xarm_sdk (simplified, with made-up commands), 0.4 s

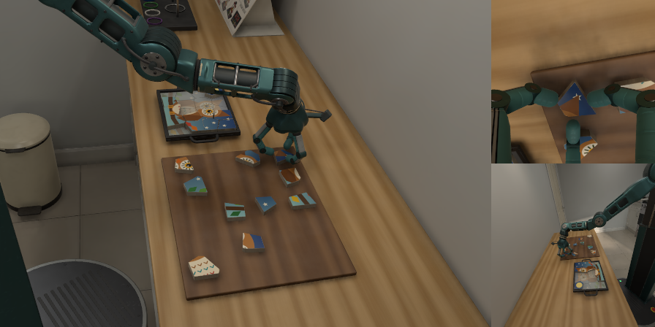R 526 -333 21, 0 0 -100, -92 -39 0, 40, tips 0 -29 137, 24 14 137, -25 14 136. Base. Camera -249 -1008 809, 54 56 -63, 76 -65 7
arm.set_servo_cartesian([525.6, -333.2, 21.5, -179.8, 0.1, -67.1])
arm.set_gripper_position(230)
arm.move_thumb(0.0, -28.8, 136.6)
arm.move_index(24.0, 13.8, 136.6)
arm.move_middle(-24.6, 14.2, 136.5)
base.move(0.0, 0.0, 0.0)

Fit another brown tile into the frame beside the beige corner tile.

arm.set_servo_cartesian([525.7, -333.6, 15.0, -179.8, 0.0, -67.1])
arm.set_gripper_position(101)
arm.move_thumb(0.0, -23.8, 136.6)
arm.move_index(18.6, 11.0, 135.9)
arm.move_middle(-19.4, 11.4, 136.0)
